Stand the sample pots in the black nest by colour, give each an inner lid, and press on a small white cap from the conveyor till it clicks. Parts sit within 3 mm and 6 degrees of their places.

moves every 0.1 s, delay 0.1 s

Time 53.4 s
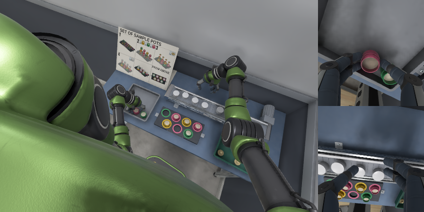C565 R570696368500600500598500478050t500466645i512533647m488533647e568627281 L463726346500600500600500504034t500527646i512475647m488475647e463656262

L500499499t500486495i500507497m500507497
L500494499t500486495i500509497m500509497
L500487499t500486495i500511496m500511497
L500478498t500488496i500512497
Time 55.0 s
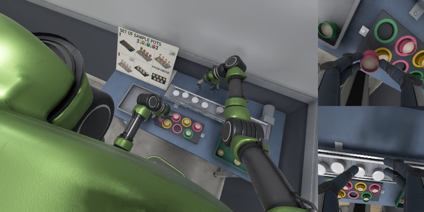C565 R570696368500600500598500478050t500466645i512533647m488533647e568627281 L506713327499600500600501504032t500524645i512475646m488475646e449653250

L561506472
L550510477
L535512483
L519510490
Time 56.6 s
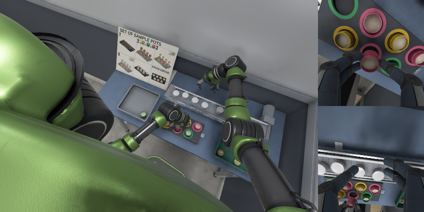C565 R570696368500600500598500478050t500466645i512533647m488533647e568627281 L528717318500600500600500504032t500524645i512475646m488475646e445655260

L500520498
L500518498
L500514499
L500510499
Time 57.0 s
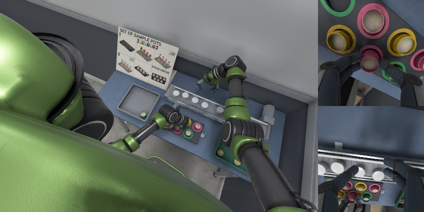C565 R570696368500600500598500478050t500466645i512533647m488533647e568627281 L528724317500600500600500504032t500524645i512475646m488475646e446655261

L500505499
hold
hold
Rt500498500i500502500m500502500 Lt500491498i500509498m500509498
L500499499t500497499i500503499m500503499
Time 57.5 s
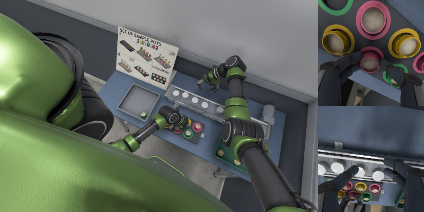C565 R570696368500600500598500478050t500466645i512533647m488533647e568627281 L529726318500600500600500504032t500524645i512475646m488475646e446655261

L500498499t500501500i500499500m500499500
L500496499t500502500i500498500m500498500
L500490499t500503500i500497500m500496500
L498482500t500504500i500496500m500496500
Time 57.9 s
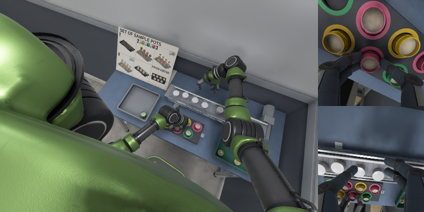C565 R570696368500600500598500478053t500464645i512534647m488534647e568627281 L529725317500600500600500504035t500526645i512474647m488473646e446655261

L490476507500498500500t500509500i500491500m500491500
R499499498 L480474517500495500500i500493500m500494500
R493501496 L468473527499492500500
R484503494500501500500 L459472535500490500500
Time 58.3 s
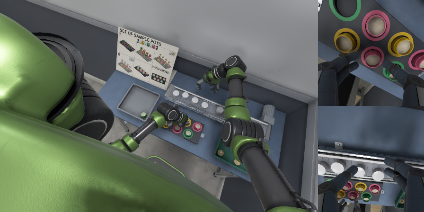C565 R570696368500600500598500478053t500464645i512534647m488534647e568627281 L526719320500600500600500506049t500533645i512467647m488466646e445654259

R469506489500503500500 L453471540500489500500
R455509485500504500500 L451471542500489500500
R443513481500504500500 L451472542500489501500
R438514480501505500500 L451472542500489501500
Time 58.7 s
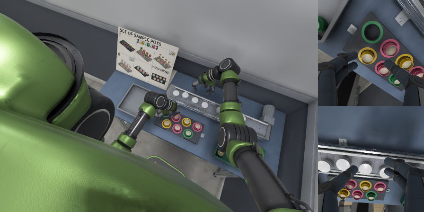C565 R561698366500600500597500476053t500464645i512534647m488534647e564632276 L511709333501600499598499519053t500535645i512466647m488465646e450654255

R435514479501505500500 L451473543500489501500
R434515478501505501500 L450473543500489501500
R434515478500505501500 L450473543501489501500
R435515478500506501500 L450473543501489501500
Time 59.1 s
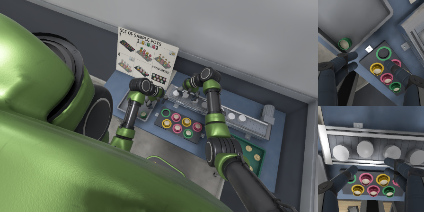C565 R540703359500600500596500470053t500464645i512534647m488534647e555640267 L494700348501600499595499531053t500535645i512466647m488465646e457656259

R435514479500506500500 L450473543500489502500
R434515478500505500500 L451473543500489502500
R434515478500505500500 L453474541500489501500
R434515478501505501500 L457476537500490501500
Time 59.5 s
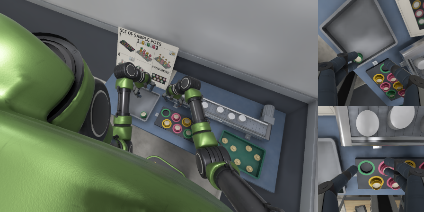C565 R517709352500600500593499464053t500464645i512534647m488534647e546644260 L477691362501600499590500543053t500535645i512466647m488465646e461657271

R435514478501505501500 L466481529500492501500
R436514478501505501500 L477487519500494501500
R438514479500505500500 L488492509
R443512480500505500500 L495496503
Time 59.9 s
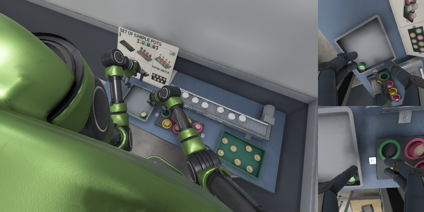C565 R495714344500600500591500459053t500464645i512534647m488534647e539645256 L465685373501600499585500552053t500535645i512466647m488465646e460656283

R454510484
R469506488501503501500
R483503494
hold
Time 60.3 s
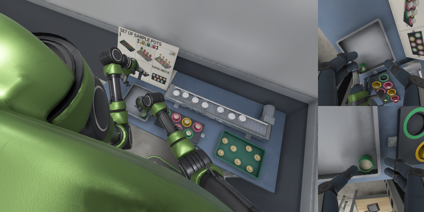C565 R478718339501600500589499454053t500464645i512534647m488534647e532644256 L463684375500600499584500554053t500535645i512466647m488465646e460656284

hold
hold
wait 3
L500498498
hold
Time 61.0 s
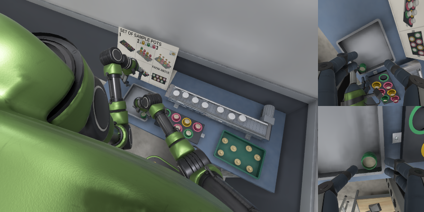C565 R476718339500600500588500453053t500464645i512534647m488534647e532644256 L463684375500600499585500553053t500535645i512466647m488465646e460656284

hold
L501499498
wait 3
R498500500t500501500i500499500m500499500
R497502502t500509498i500493499m500493499
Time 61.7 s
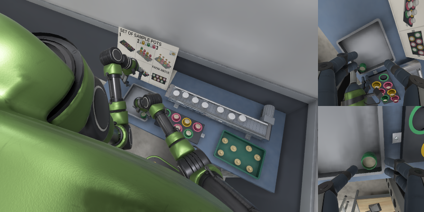C565 R476718339500600500588500453053t500464645i512534647m488534647e532644256 L463684374500600499585500553053t500535645i512466647m488465646e460656284

R495503503t500503500i500497500m500497500
R496505503t500508499i500494499m500494499
R497508502t500517496i500486497m500486497
R498510501500500500500t500504500i500497500m500497500
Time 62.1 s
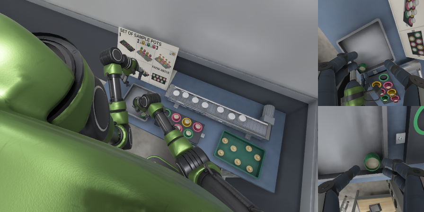C565 R475720340500600500588500453042t500471645i512529646m488529646e530642257 L463684374500600499585500553053t500535645i512466647m488465646e460656284

R496509501t500495501i500503501m500503501
R492504502
R491503503m500507502
R492504502m500505502
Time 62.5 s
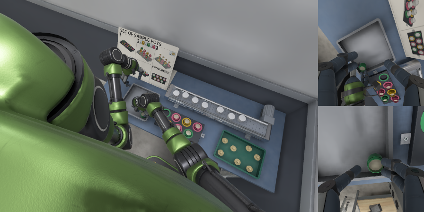C565 R472722342500600500589500454041t500470645i512529646m488529645e528640261 L463684375500600499585500553053t500535645i512466647m488465646e459656285

R496507500
R501511497m500501502
R503514496m500499502
R504517496i500497500m500498503
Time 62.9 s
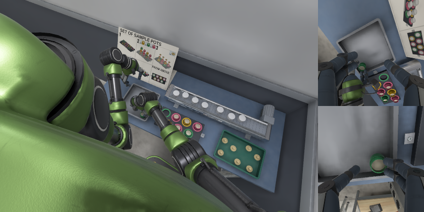C565 R471722343501600500588499453046t500469645i512532647m488533645e526638263 L463684375500600499585500553053t500535645i512466647m488465646e459656285

Rm500498503
R503516496i500497499m500498504
Rm500497504
Ri500497499m500497505
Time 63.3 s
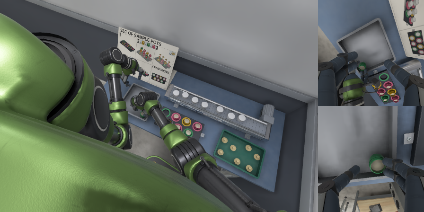C565 R471722344502600499588498453045t500469645i512531647m488532644e525637266 L463684375500600500585500553053t500535645i512466647m488465646e459656286

R502516496501499502500
Ri500496500m500497506
hold
Rm500496506
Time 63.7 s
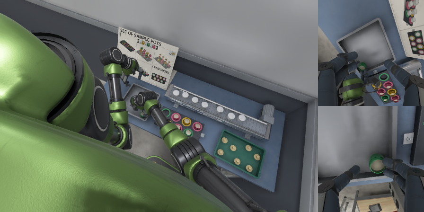C565 R471722344502600499588498453045t500469645i512531647m488532645e525636266 L463683375500600500585500553053t500535645i512466647m488465646e459656286

R502514496t500498500i500498500m500499505
R502508496i500499500m500499505
R503501496
R503492496
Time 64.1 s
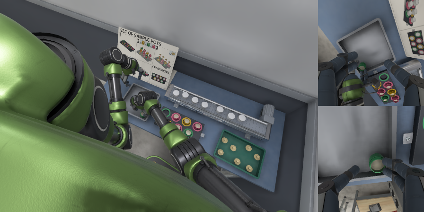C565 R471721343502600498589497454046t500468645i512530647m488531648e525637266 L463683375500600499585500553053t500535645i512466647m488465646e459656286

R502489496i500501500m500501502
Ri500502500
R501493497m500501497
hold
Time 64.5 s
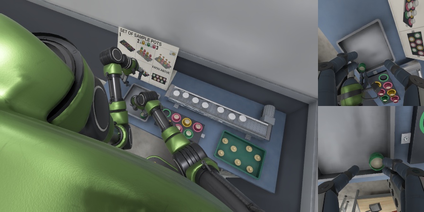C565 R472718341500600500589499454047t500467645i512531647m488531650e528640260 L463683374500600499585500553053t500535645i512466647m488465646e460656284

Rm500501497
hold
Rm500501499
hold
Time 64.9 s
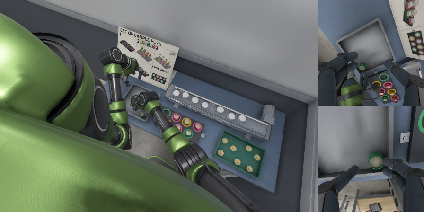C565 R472718342500600500589500454047t500467645i512532647m488532647e528640260 L463683374500600499585500553053t500535645i512466647m488465646e460656284

R501500499
R501500499
hold
hold
hold
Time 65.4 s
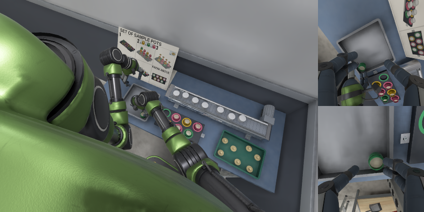C565 R472718342500600500589500454047t500467645i512532647m488532647e528640260 L463683374500600499585500553053t500535645i512466647m488465646e460656284

R503499497t500497501i500503500m500503500
R506499494
R509499492t500497500
R510499492
hold
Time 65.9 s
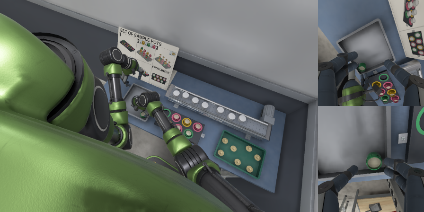C565 R474718341500600500589500454052t500465646i512534647m488534647e530642258 L464684374500600499585500553053t500535645i512466647m488465646e460656284

R504500496
hold
hold
hold
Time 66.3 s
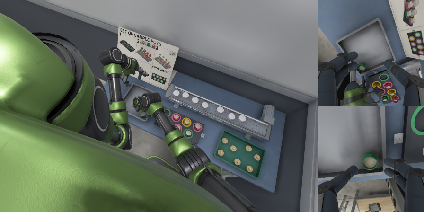C565 R475718340500600500589500454053t500464645i512534647m488535647e531643257 L463684374500600499585500553053t500535645i512466647m488465646e459656284

hold
R499500500t500501500i500499500m500499500
R497502501t500509499i500493499m500493499
R495503502t500503500i500496500m500497500
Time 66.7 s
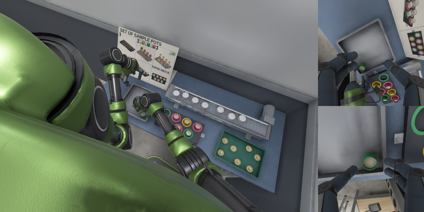C565 R475719340500600500589500454053t500464645i512534647m488534647e531643257 L463684374500600499585500553053t500535645i512466647m488465646e460656284

R495505502t500508499i500493499m500494499
R497508501t500517495i500486497m500486497
R498511500t500500501i500501500m500499500
R496508501i500504501
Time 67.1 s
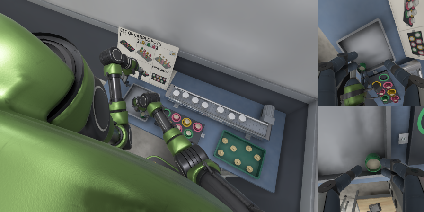C565 R474721341500600500589500454029t500478643i512523645m488524645e529641259 L463684374500600499585500553053t500535645i512466647m488465646e460656284

R492504503t500490503m500507502
R491503502m500506502
R492504502i500501500m500505502
R497507499
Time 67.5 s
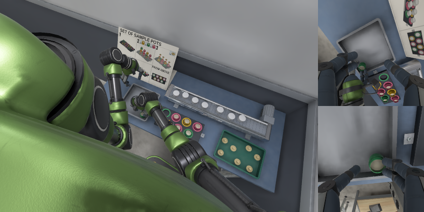C565 R471722343500600500589500454044t500469646i512531647m488531645e526638263 L463684375500600499585500553053t500535645i512466647m488465646e459656285

R501511497m500501502
R503514496i500497500
R504517496m500499503
Ri500496500
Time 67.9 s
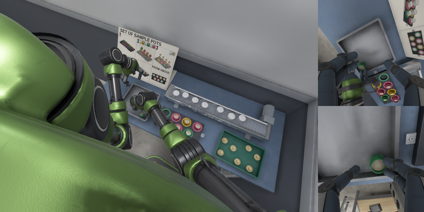C565 R470722344501600499589499454046t500469646i512532647m488532645e525637265 L463684375500600499585500553053t500535645i512466647m488465646e459656285

R503516496501500501500m500499505
Rm500499505
Ri500497499m500499505
Rm500499505
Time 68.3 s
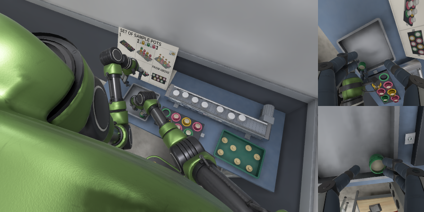C565 R470722344502600499588498453045t500469646i512531647m488531644e524636267 L463684375500600500585500553053t500535645i512466647m488465646e459656286

Ri500496499m500498506
R502513496t500498500i500499499m500501506
R502507496
R502501496m500502505
R502492496i500501500
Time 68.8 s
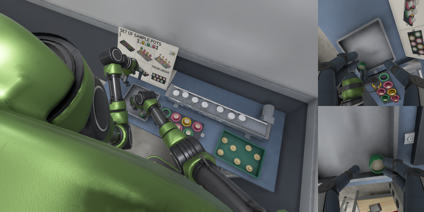C565 R470722344502600498588497453046t500468646i512530646m488531647e524636267 L463683375500600500585500553053t500535645i512466647m488465646e459656286

R503489496m500503503
R502490496i500502501m500503501
Rm500500498
R501497497m500499497
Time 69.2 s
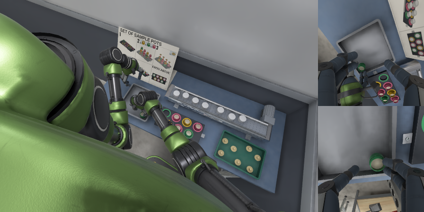C565 R471719342501600499589499454048t500467646i512531646m488533651e527639261 L464684374500600499585500553053t500535645i512466647m488465646e460656284

Rm500499497
Rm500500498
Rt500497500i500503500m500503499
R503500498
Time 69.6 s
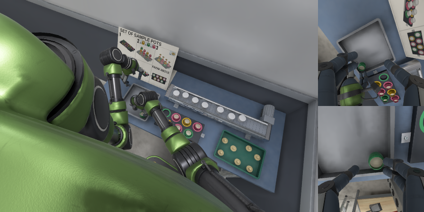C565 R471718342500600500589500454048t500467646i512532647m488532647e527640261 L463683375500600499585500553053t500535645i512466647m488465646e459656285

R507499495t500497500
R510499493
R510499492
hold
